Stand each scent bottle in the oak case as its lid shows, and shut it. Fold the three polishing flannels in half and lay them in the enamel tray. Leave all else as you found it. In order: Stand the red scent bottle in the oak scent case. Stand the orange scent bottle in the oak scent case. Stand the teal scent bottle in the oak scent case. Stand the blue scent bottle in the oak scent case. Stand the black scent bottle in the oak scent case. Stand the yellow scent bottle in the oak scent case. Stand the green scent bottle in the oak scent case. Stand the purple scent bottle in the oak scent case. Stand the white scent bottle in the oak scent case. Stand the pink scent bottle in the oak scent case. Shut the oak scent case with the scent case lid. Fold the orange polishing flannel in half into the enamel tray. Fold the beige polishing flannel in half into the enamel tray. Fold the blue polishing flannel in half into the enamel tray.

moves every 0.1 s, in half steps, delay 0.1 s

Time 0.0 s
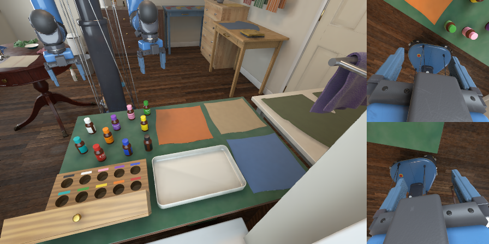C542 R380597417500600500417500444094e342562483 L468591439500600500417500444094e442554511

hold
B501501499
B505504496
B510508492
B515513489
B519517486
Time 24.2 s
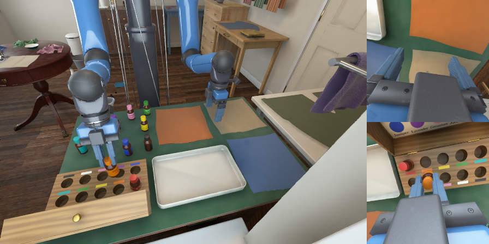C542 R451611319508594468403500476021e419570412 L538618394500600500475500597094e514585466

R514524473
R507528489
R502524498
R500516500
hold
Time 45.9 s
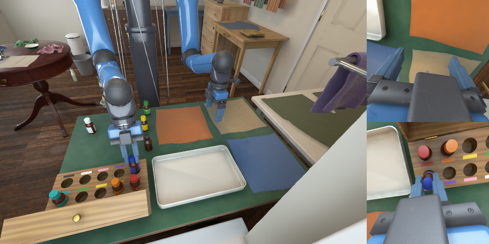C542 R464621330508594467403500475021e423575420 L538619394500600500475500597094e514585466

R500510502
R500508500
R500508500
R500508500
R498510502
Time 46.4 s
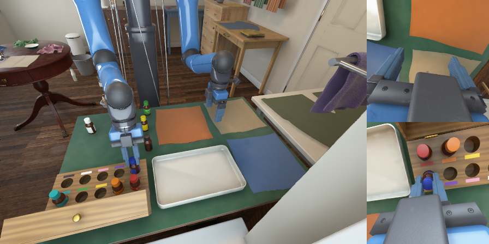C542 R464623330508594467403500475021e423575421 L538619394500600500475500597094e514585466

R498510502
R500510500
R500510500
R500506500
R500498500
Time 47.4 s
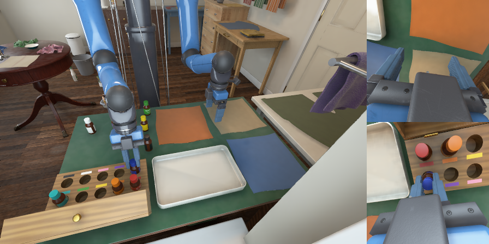C542 R464626330508594467403500475021e423575421 L538619394500600500475500597094e514585466

R500500502500502500525
hold
hold
hold
hold
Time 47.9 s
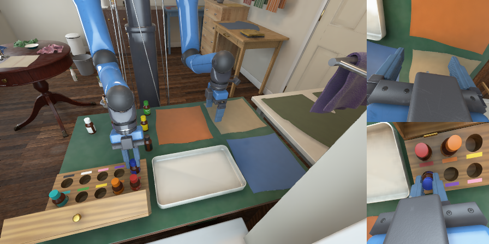C542 R464626330508594467403500476021e423575421 L538619394500600500475500597094e514585466

hold
hold
hold
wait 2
R500490500
R500480500
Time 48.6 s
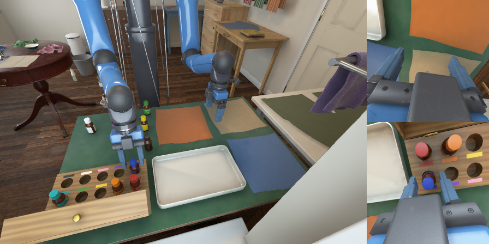C542 R464626330508594467403500476046e423575421 L538619394500600500475500597094e514585466

R500466502
R501456508
R507458533
R513470559
R515484576500498500500
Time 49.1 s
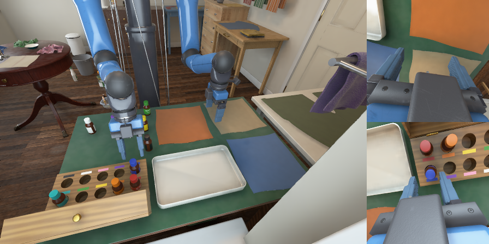C542 R465616335508594467403500476046e423576423 L538619394500600500475500597094e514585466

R515496584
R516502586
R517506580
R512514563
R508524545
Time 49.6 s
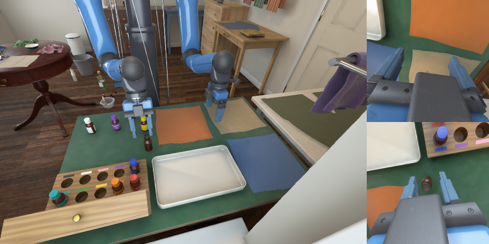C542 R469616357509594467403500475046e420583438 L538618394500600500475500597094e514585466

R506526525500500500500
R503520508
R500512502
hold
hold
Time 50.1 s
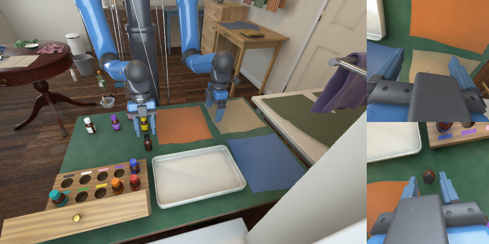C542 R470621362508594467403500475046e418585443 L538619394500600500475500597094e514585466

hold
R500514500
R500528498
R500530500
R500522500
R500514500
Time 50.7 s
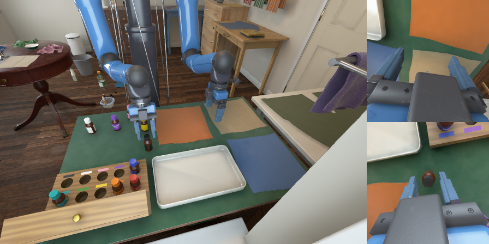C542 R470625361508594467403500475046e417586443 L538619394500600500475500597094e514585466

R500508500
R500504500
hold
hold
R500498500500502500460
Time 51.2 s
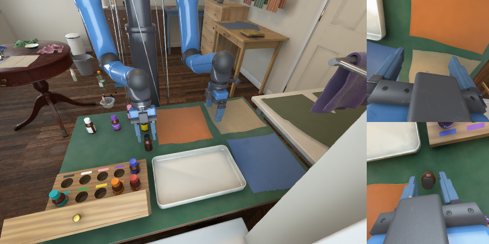C542 R470628361508594467403500475046e417586444 L538619394500600500475500597094e514585466

R500498500500502500460
R500500500500500500460
R500500500500500500460
R500500500500500500472
hold
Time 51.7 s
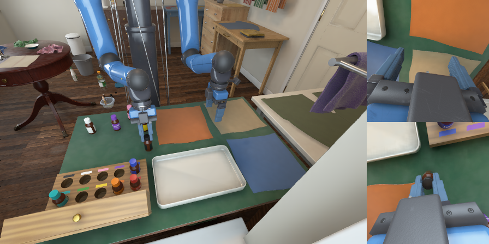C542 R470628361508594467403500476021e417586444 L538619394500600500475500597094e514585466

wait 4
R500490500
R500480500
R500466500
R498454500
R489442493
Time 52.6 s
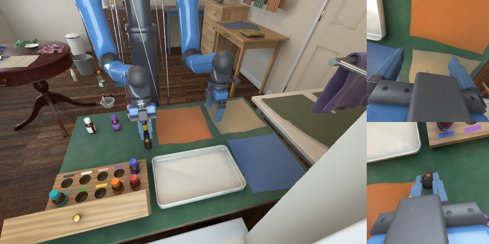C542 R470624361508594467403500475021e417585443 L538619394500600500475500597094e514585466

R476438482
R457456468
R442480457
R434494452
R434498452500500500500
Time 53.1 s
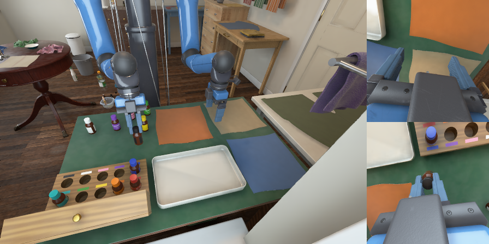C542 R463612356508594467403500475021e417584438 L538619394500600500475500597094e514585466

R436498452
R436498452
R434500452
R434500452
R434498452
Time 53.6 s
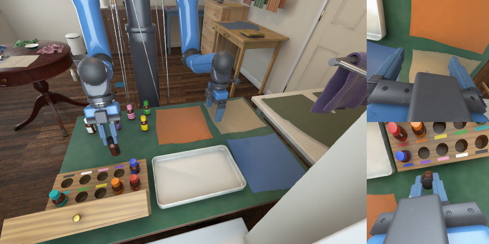C542 R445612342509594467403500475021e412582432 L538619394500600500475500597094e514585466

R434498452
R436498452
R436498454
R434498452
R436500454
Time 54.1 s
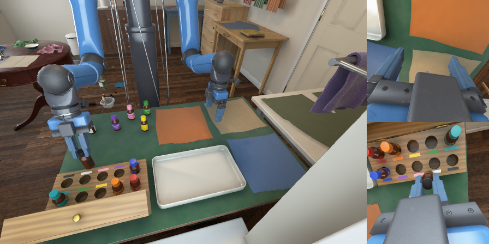C542 R425612327509594467403500475021e407579423 L538619394500600500475500597094e514585466

R443504461
R455510468
R472518479
R487524489
R494520495
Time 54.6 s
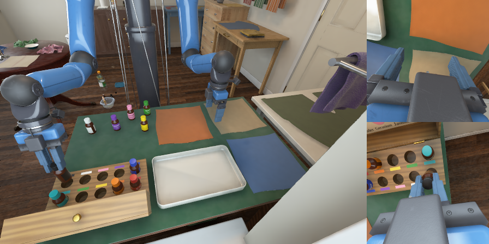C542 R411614317509594467403500475021e403575415 L538619394500600500475500597094e514585466

R498512500
R500506502
hold
hold
R500498500
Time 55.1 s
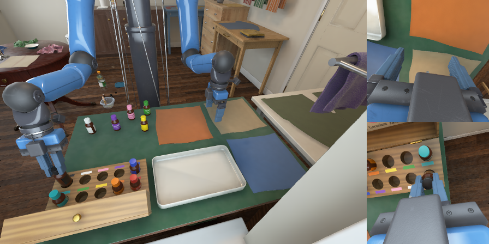C542 R410618317508594467403500475021e402575415 L538619394500600500475500597094e514585466

R500500500
R500502500
R500504500
R500508500
R500510500
R500508500
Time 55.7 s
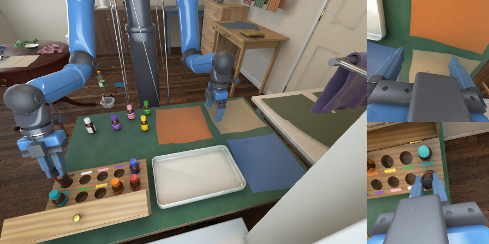C542 R410620317508594467403500475021e402575415 L538619394500600500475500597094e514585466

R500508500
R500510502
R500510502
R500508500
R500508500
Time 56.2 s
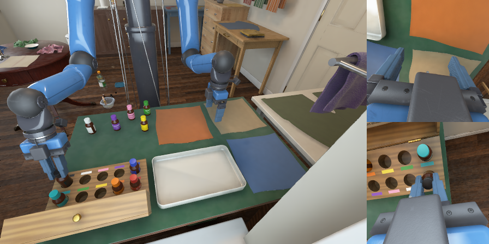C542 R410622317508594467403500475021e402575416 L538619394500600500475500597094e514585466

R500508500
R500510502
R500510502
R500508500
R500508500
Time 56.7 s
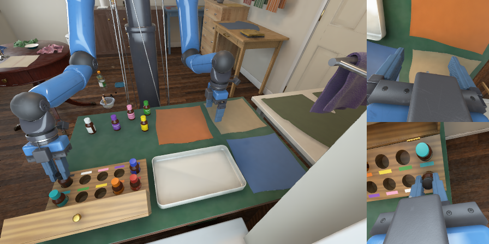C542 R410625317508594467403500475021e402575416 L538619394500600500475500597094e514585466

R500508500
R500506502
R500498500
hold
hold
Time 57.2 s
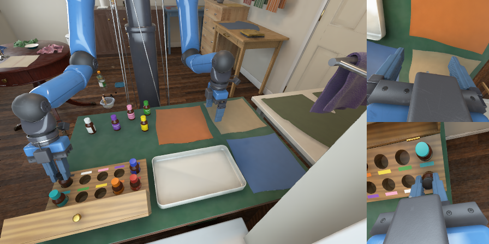C542 R410626317508594467403500475021e402575416 L538619394500600500475500597094e514585466

hold
hold
hold
R500500502500498500525
hold
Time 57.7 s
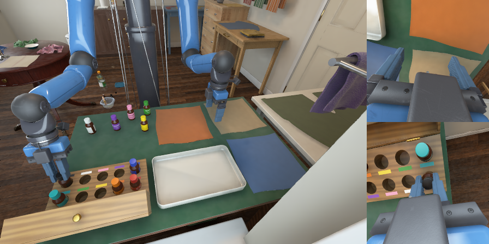C542 R410626317509594467403500475021e402575416 L538618394500600500475500597094e514585466

hold
hold
hold
hold
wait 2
R500490500
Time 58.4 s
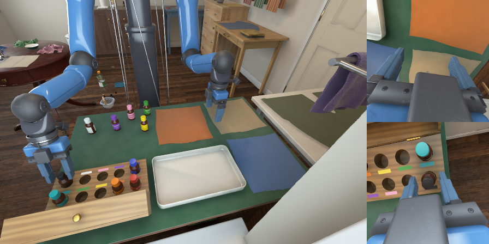C542 R410626317509594467403500475046e402575416 L538619394500600500475500597094e514585466

R500478500
R502462502
R505452509
R523460534
R543474562
